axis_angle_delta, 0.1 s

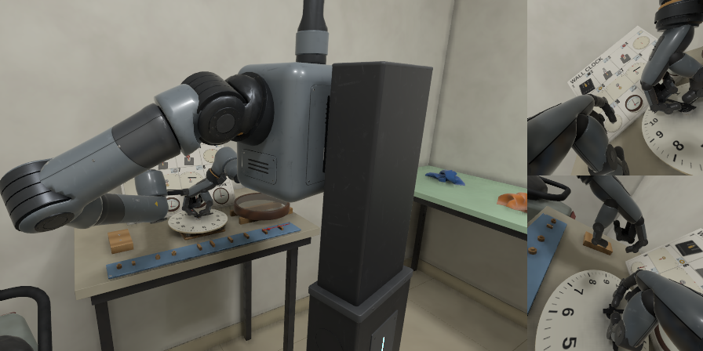R 512 -2 46, 0 0 -100, 72 70 0, 1, tips 17 33 107, 25 55 108, 6 45 65, -13 42 58. L 544 127 89, 36 -14 -92, -86 33 -39, 26, tips 17 -17 108, 27 -75 109, 6 -43 74, -13 -40 67. Base. Camera -387 534 483, 70 -66 -27, -68 -73 1

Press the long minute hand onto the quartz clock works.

right position: 0.0 -0.1 -0.5; rotation: -0.04 0.09 -1.00 1.4; gripper: 0.0; thumb: 0.2 1.2 -0.5; index: -0.1 -0.9 -0.5; middle: 0.0 0.0 -0.1; ring: 0.0 0.0 -0.1
left position: 0.1 0.0 0.0; rotation: -0.41 0.91 -0.07 0.1; gripper: 2.6; thumb: 0.0 0.1 0.0; index: 0.0 0.0 0.0; middle: 0.0 0.0 0.0; ring: 0.0 0.0 0.0
base: 0.0 0.0 0.0
